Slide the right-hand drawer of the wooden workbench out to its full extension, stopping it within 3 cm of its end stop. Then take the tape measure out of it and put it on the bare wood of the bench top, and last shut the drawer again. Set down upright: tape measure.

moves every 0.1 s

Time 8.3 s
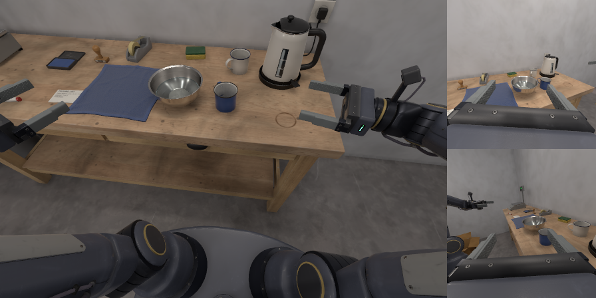C555 R548575342409507540540505591110e584532253 L408568335550507586586507450110e438531246

R500500499 L500499499
R500498499 L500498499
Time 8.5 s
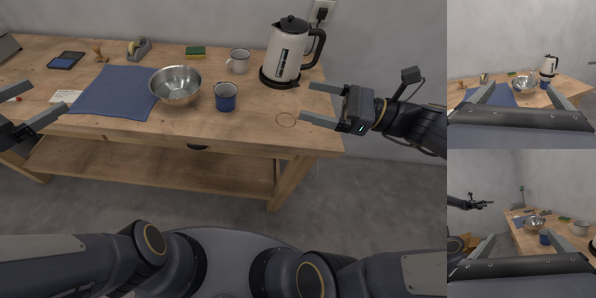C555 R548575342409507540540505591110e584532253 L407567335550507586586506450110e438531246

R500493499e500494500 L500494499e500494500
R500487500e500487501 L500488500e500487500
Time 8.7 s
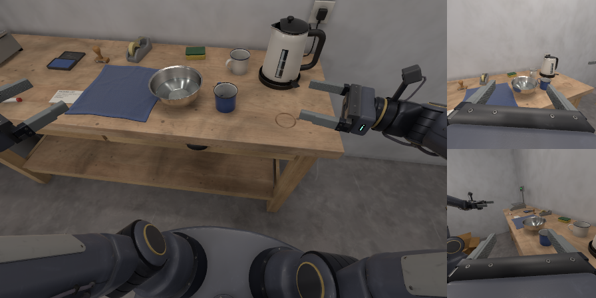C555 R548575342409507540540505591110e584533253 L407567335550507586586507450110e439532246

R500482500e500481501 L500482500e500481501
R500478499e500480499 L501478499e501480500
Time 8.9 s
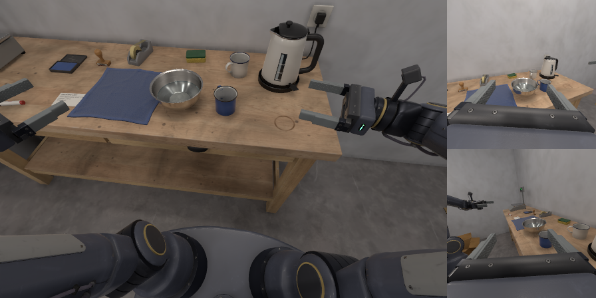C555 R548575342409507540540505591110e584534253 L407567335550507587586506450110e438532246

R500473499e500479497 L501472499e502479497
R500475499e500479498 L500475499e501479498
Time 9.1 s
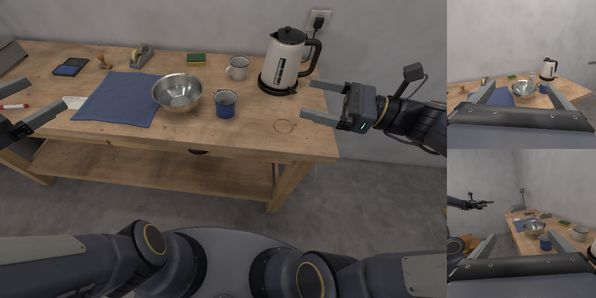C555 R548573342409507540540505591110e584533252 L408566335550507586586507450110e439532245

R501478499e500479500 L500478499e499479500
R500479499e500478500 L500479500e499478501
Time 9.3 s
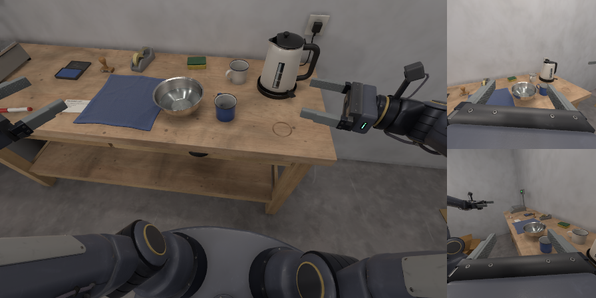C555 R548573342409507540540505591110e584532252 L408566335550507586586506450110e439531245

R500477499e500478500 L500477499e500478500
R500478500e500478500 L500478499e500478500
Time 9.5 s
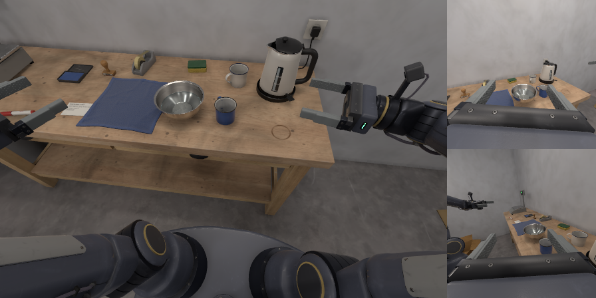C555 R548573342409507540540505591110e584534252 L408566335550507586586506450110e439532245

R500478500e500478501 L500478499e500478500
R501479499e500479500 L500479500e500479500
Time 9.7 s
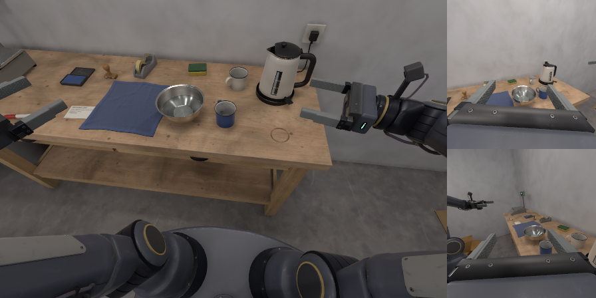C555 R548573342409507540540505591110e584534252 L407566335550507586586506450110e439532245

R500478499e500479499 L500478500e500479500
R500479499e500479500 L500478499e500479500
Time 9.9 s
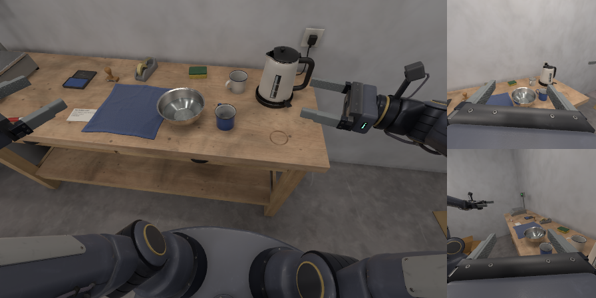C555 R548573342409507540540505591110e584534252 L407566335550507586586506450110e439532245

R500479499e500479501 L500479499e500479500
R500479499e500479500 L500479499e500479500
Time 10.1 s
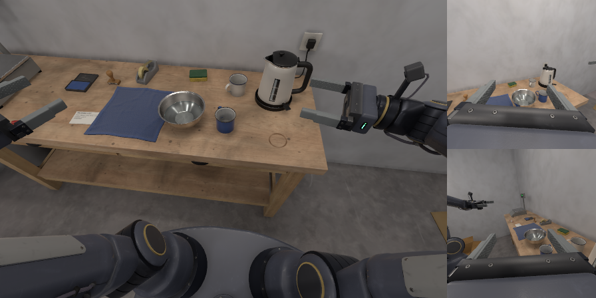C555 R548573342409507540540505591110e584532252 L407566335550507586586507450110e439531245

R500479500e500479500 L501479499e500479500
R500479500e500479501 L501479499e500479500
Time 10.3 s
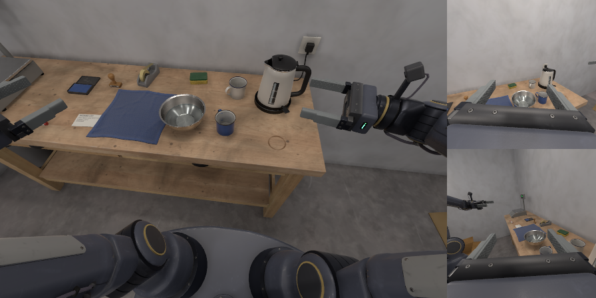C555 R548573342409507540541505591110e584532252 L408566335550507586586506450110e439531245

R500479499e500479500 L500479499e500479500
R500481499e500479501 L500481500e499479501
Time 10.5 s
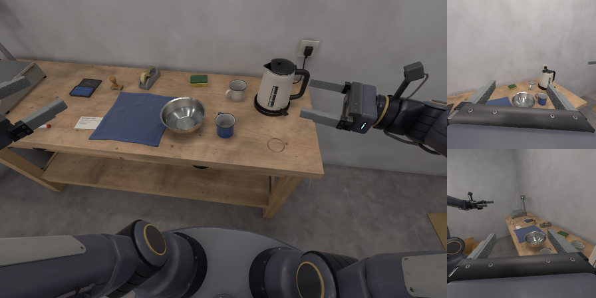C555 R548574342409507540540505591110e584533252 L408566335550507587586507450110e439532245

R501485499e500479503 L500485500e498479503
R500491499e500486503 L500491499e498486503
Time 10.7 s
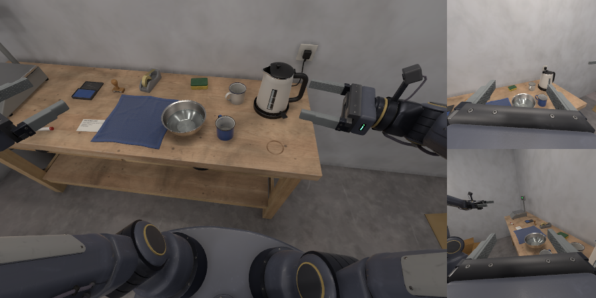C555 R548575342409507540540505591110e584533253 L408567335550507586586507450110e439532246

L500497499
hold
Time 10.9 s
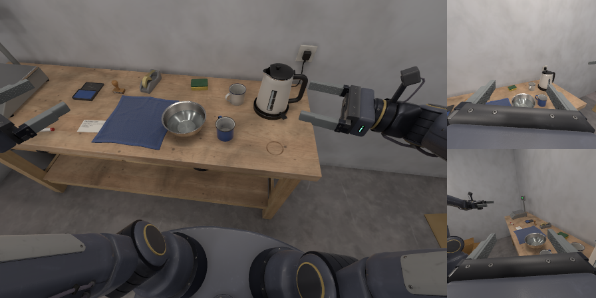C555 R548575342409507540540505591110e584532253 L408568335550507586586506450110e438531246

hold
hold
hold
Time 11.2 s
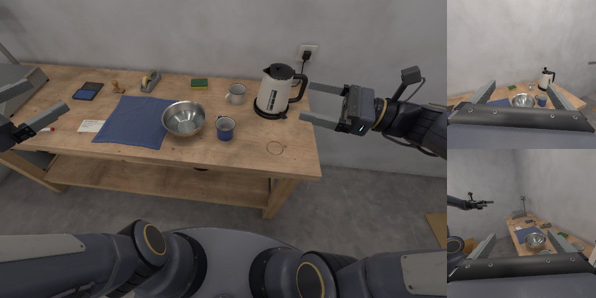C555 R548575342409507540540505591110e584532253 L408568335550507586586506450110e438531246

L502512500
L504526502
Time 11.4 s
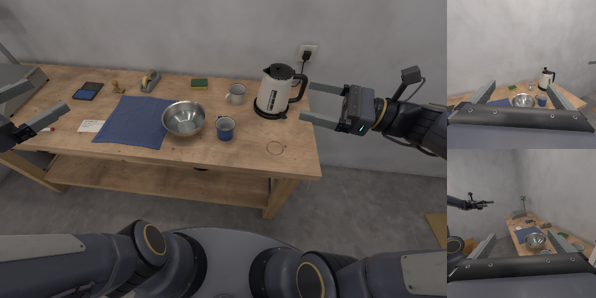C555 R548575342409507540540505591110e584532253 L408568335550507586586507450110e438531247

L506540503499500500500
L508549504
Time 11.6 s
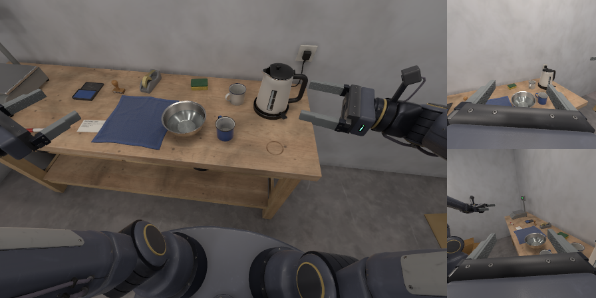C555 R548575342409507540540505591110e584532253 L409577336550507586586506450110e436531250

L509555504499500500500
L509556505498500499500
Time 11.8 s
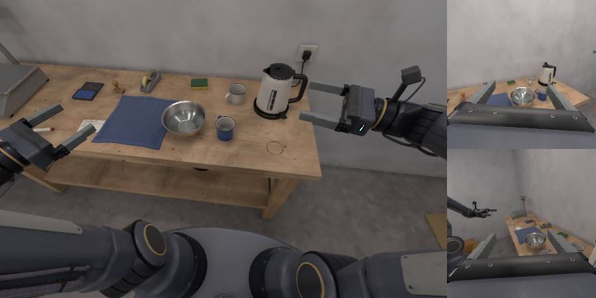C555 R548575342409507540540505591110e584532253 L411586336550508586586506450110e431531258

L508556505
L509557505
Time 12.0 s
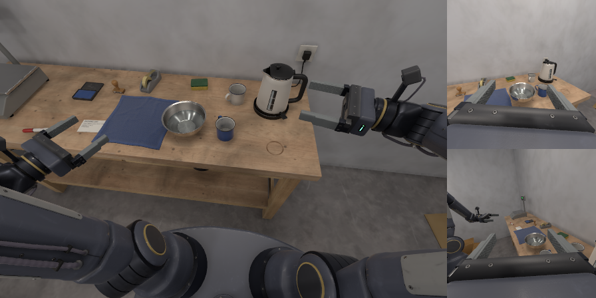C555 R548575342409507540540505591110e584532253 L412598338550508586586505450110e425533269

L508555504499500500500
L508556504498500500500
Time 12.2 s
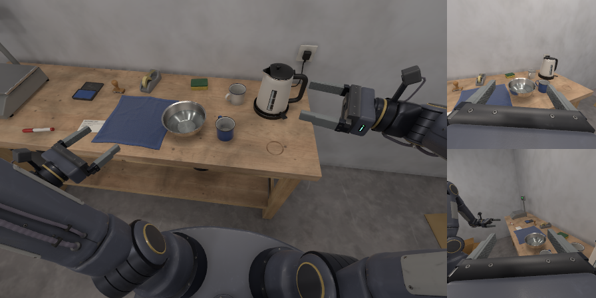C555 R548575342409507540540505591110e584532253 L414610339550508586586504450110e418538281

L509557504
L509555504499500500500
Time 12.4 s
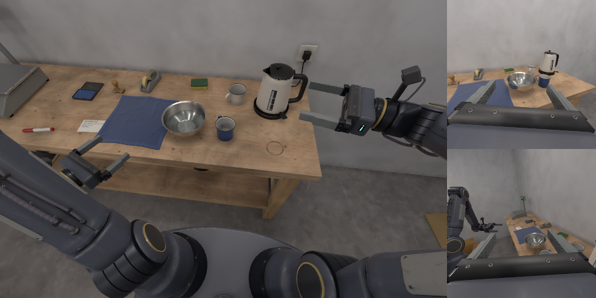C555 R548575342409507540540505591110e584532253 L416622340550510586586504450110e411546292

L509555504498500500500
L509556504
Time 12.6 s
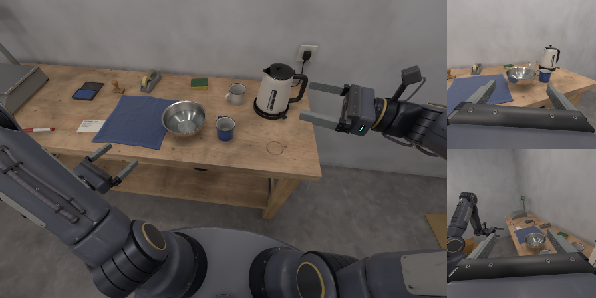C555 R548575342409507540540505591110e584532253 L418637341550510586586503450110e405556301

L509556504
L509556504499500500500
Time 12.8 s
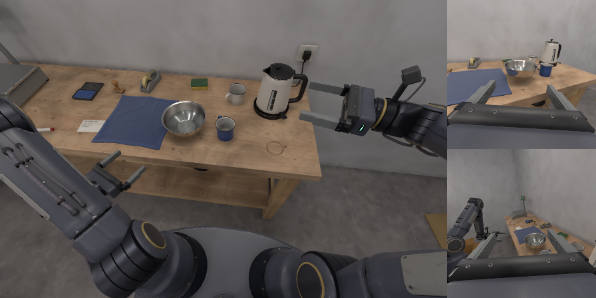C555 R548575342409507540540505591110e584532253 L420650342550511586586503450110e399567309

L510555504498499500500
L513556504
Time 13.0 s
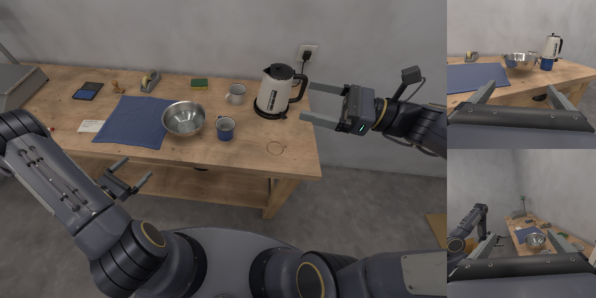C555 R548575342409507540540505591110e584532253 L422662343549511586587502450110e395580314

L517553505499498500500e493556519
L521551506499496500500e498557517
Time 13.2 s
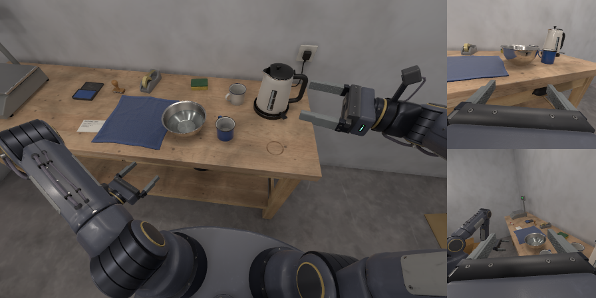C555 R548575342409507540540505591110e584532253 L425673345549512587587502451110e393592317

L526548507499494500500e501556513
L530546507499493500500e504555511
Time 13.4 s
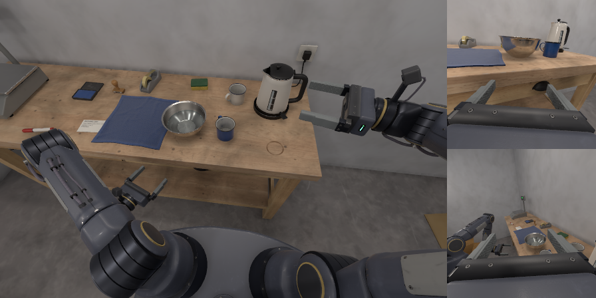C555 R548575342409507540540505591110e584532252 L431684347545512589589501455110e393604320

L535540507500492499500e507554508
L540536508500490499500e512555507
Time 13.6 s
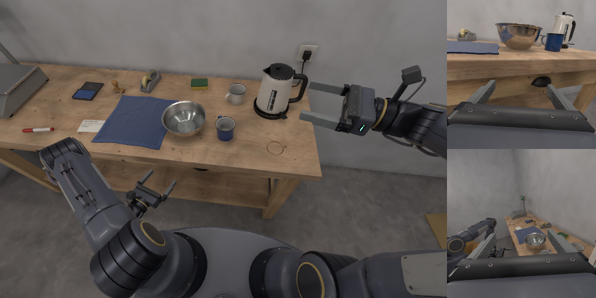C555 R548575342409507540540505591110e584532252 L435691348541512590591501458110e394615322

L544532508501488500500e516555506
L545526508501487500500e522554505
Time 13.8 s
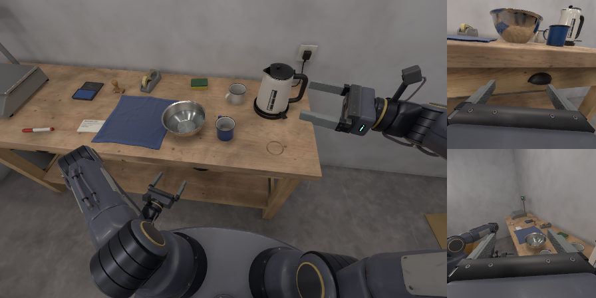C555 R548575342409507540540505591110e584532252 L447700351532511594595501468110e398627323

L548522507501487499500e520555497
L546517507501487499500e517553489
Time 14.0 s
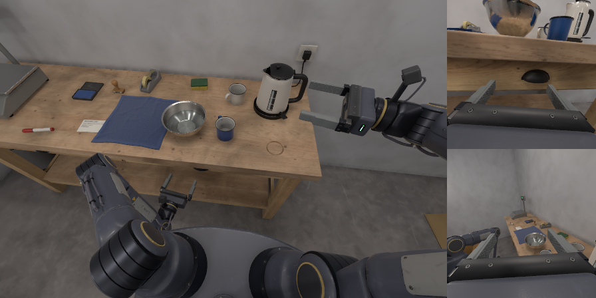C555 R548575342409507540540505591110e584532252 L457705353523510597597500477110e402639323

L537511506501489500500e517543490
L525507504501492500500
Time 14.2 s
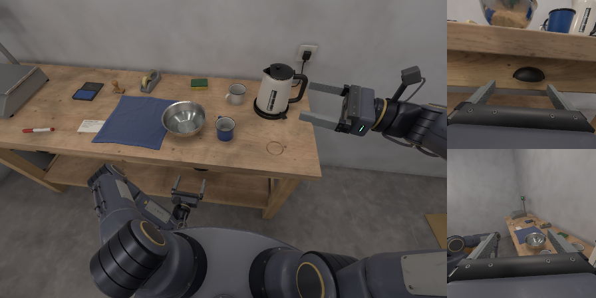C555 R548575342409507540540505591110e584532252 L465708354514509599599500486110e406649321

L514504501
hold
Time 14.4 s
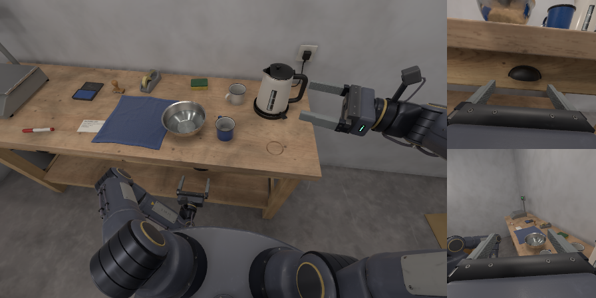C555 R548575342409507540540505591110e584532252 L468709355510508599599500490110e408653321

hold
hold
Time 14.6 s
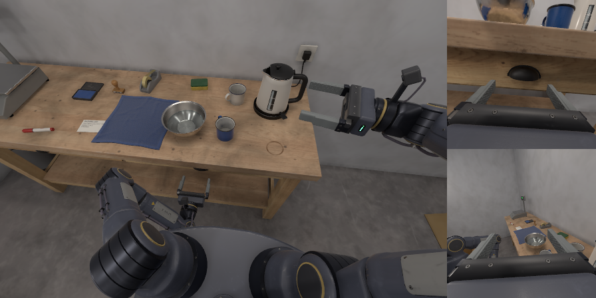C555 R548575342409507540540505591110e584532252 L469709355510508599599500489110e408653321

hold
hold
L500498500
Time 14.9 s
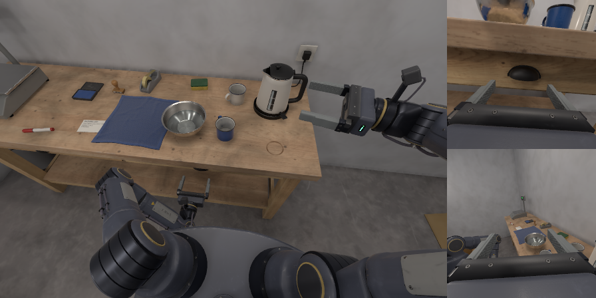C555 R548575342409507540540505591110e584532252 L469709355511508599599500489110e408653321

hold
hold
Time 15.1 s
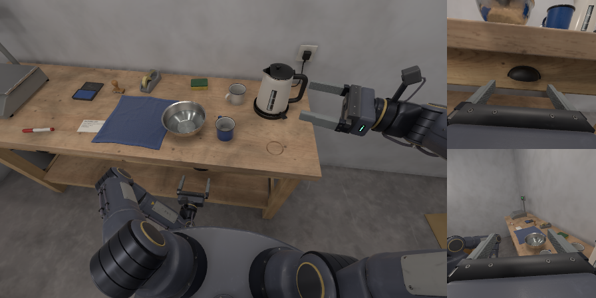C555 R548575342409507540540505591110e584532252 L469709355511508599599500489110e408653321

hold
L503499510
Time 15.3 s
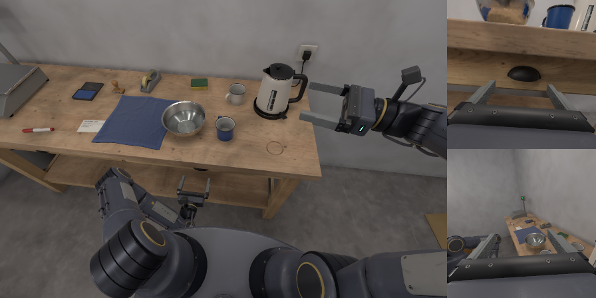C555 R548575342409507540540505591110e584532252 L469709355511508599599500489110e408653321

L507498521
L508498526
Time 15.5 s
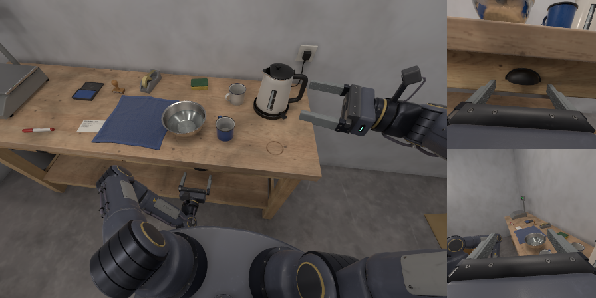C555 R548575342409507540540505591110e584532252 L470708361511508599599500489110e409652322

L508498526
L505498523
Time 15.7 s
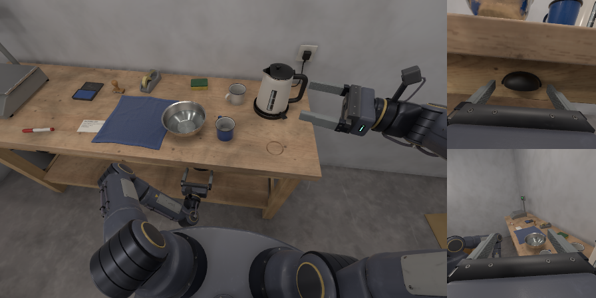C555 R548575342409507540540505591110e584532252 L472708366511508599599500489110e410651324

L503499518
L501499511
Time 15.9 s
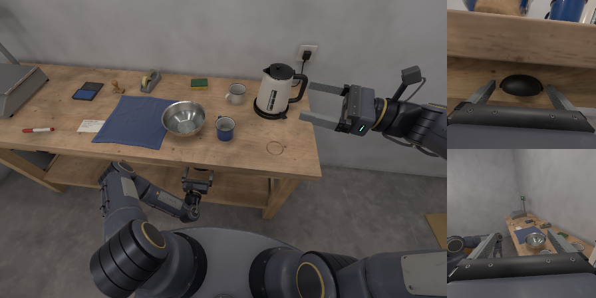C555 R548575342409507540540505591110e584532252 L472708369511508599599500489110e411650325

hold
hold
L500500499500500500460
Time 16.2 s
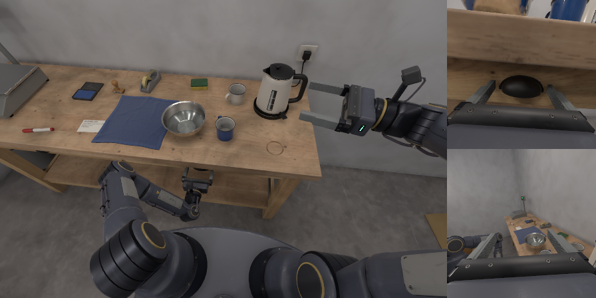C555 R548575342409507540540505591110e584532252 L472708370511508599599500489110e411649325

L500500499500500500460
L500500499500500500460
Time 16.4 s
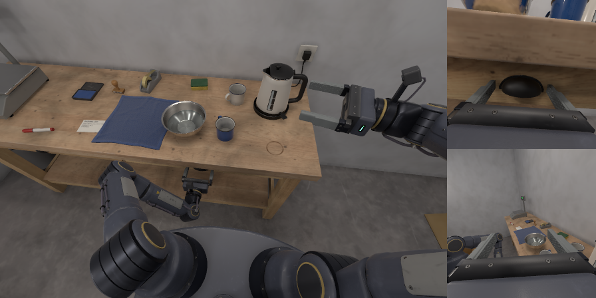C555 R548575342409507540540505591110e584532252 L472708370511508599599500489105e411649325

L500499499
L500499499500500500460
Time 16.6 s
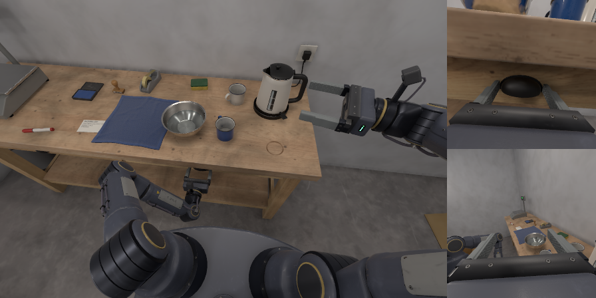C555 R548575342409507540540505591110e584532252 L472708370511509599599500489092e411649325

L499499499500499500490
L499499499500499500490
L499499499500499500490
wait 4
L498499492
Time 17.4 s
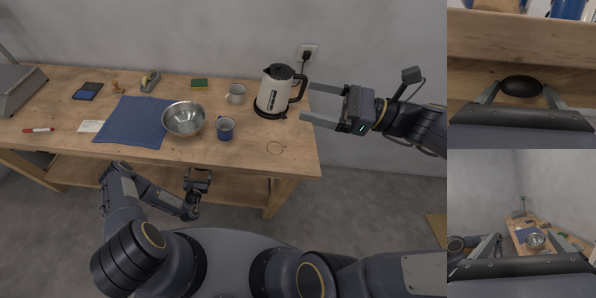C555 R548575342409507540540505591110e584532252 L472708370511509599599500489092e411649325

L497499485
L496499477
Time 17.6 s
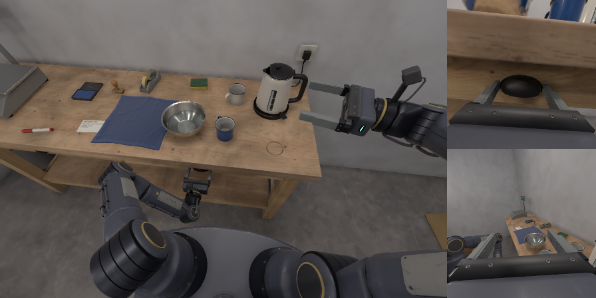C555 R548575342409507540540505591110e584532251 L472708368511508599599500489092e411650324

L495499467
L494500455
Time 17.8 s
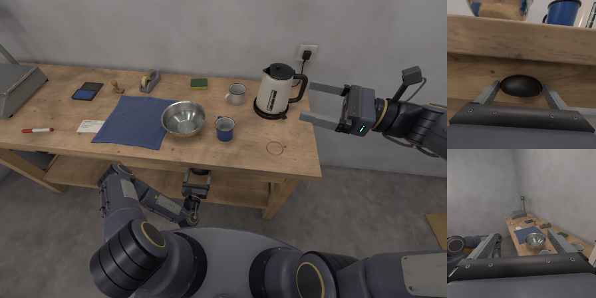C555 R548575341409507540540505591110e584532251 L471708361511508599599500489092e410651323

R499499498 L493500448e486519475
L493500446e476525459
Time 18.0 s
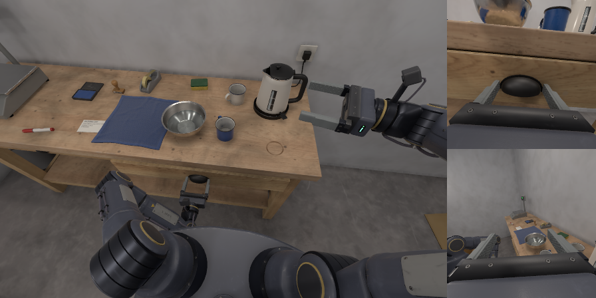C555 R548575342409507540540505591110e584532252 L470708351511508599599500489092e408655319

L492500446e472527447
L492500445e473525441
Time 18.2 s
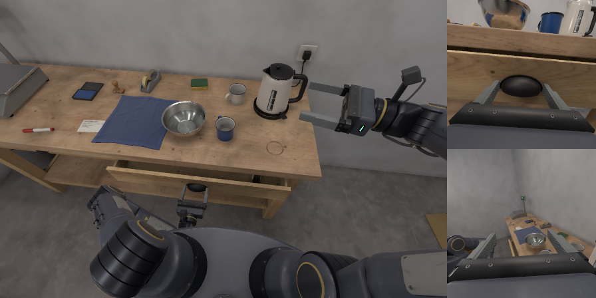C555 R548575342409507540540505591110e584532252 L469708340511508599599500489092e402661308

L492500444e476521436
L492500443e478516432
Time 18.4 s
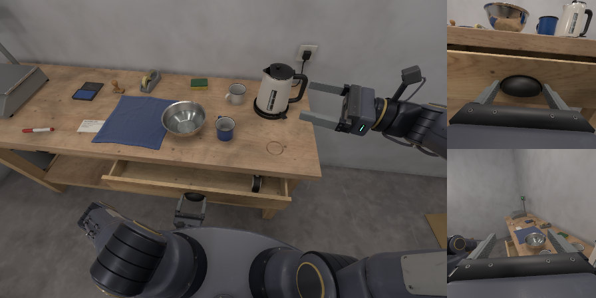C555 R548575342409507540540505591110e584533252 L468708328511508599599500489092e397665295

L492500443e482511429
L492500443e485506426
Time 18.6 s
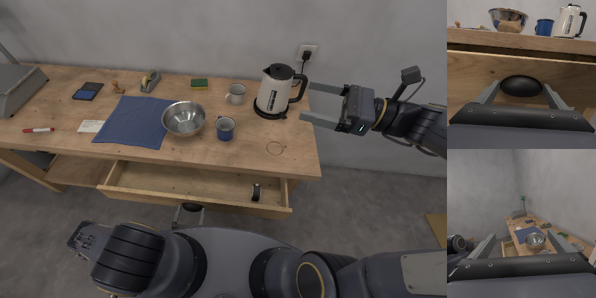C555 R548575342409507540540505591110e584532253 L467708317511508599599500489092e394668281

L492500444e488500426
L492501443e492495428
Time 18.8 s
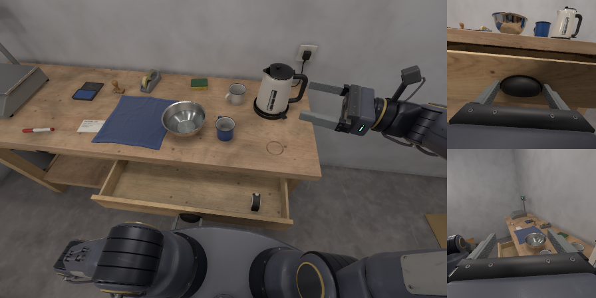C555 R548575342409507540540505591110e584532253 L466708308511508599599500489092e391668266

L493501444e497493444
L493501449e500493458
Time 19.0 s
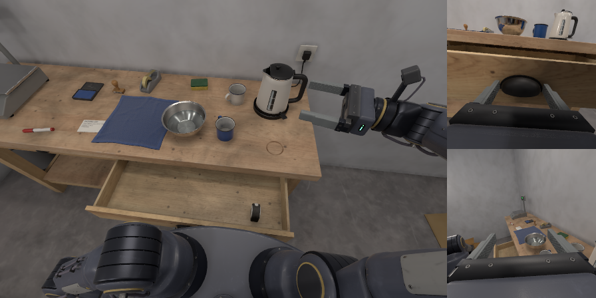C555 R548575342409507540540505591110e584533253 L464708294511508599599500489092e391667254

L494501456e501492460
L496501466e501492468
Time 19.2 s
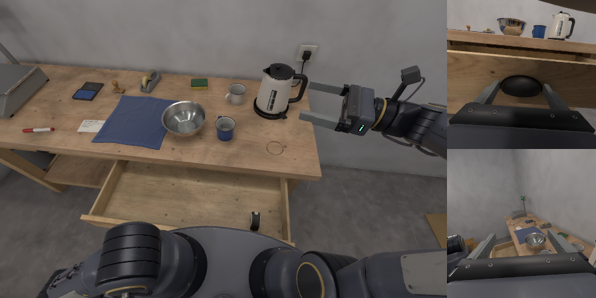C555 R548575342409507540540505591110e584532253 L463708286511508599599500489092e391665246

L497501474e502495479
L498501481
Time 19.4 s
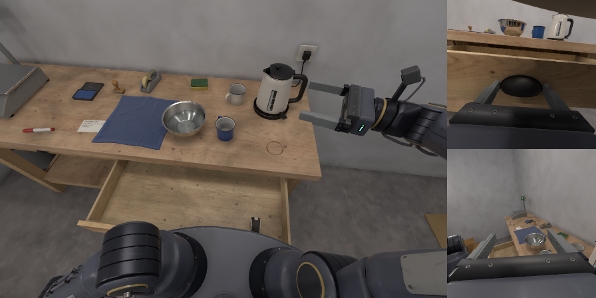C555 R548575342409507540540505591110e584532253 L463708282511508599599500489092e392664242

L498501484
L499501488
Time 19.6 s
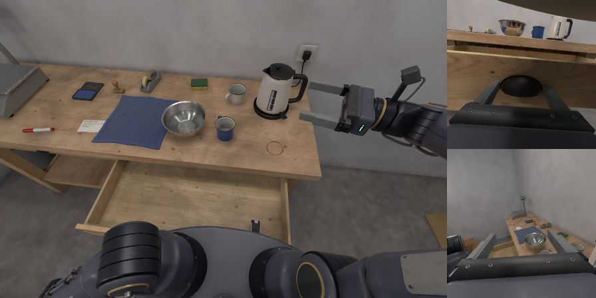C555 R548575342409507540540505591110e584532253 L463708279511508599599500489092e392663240

hold
hold
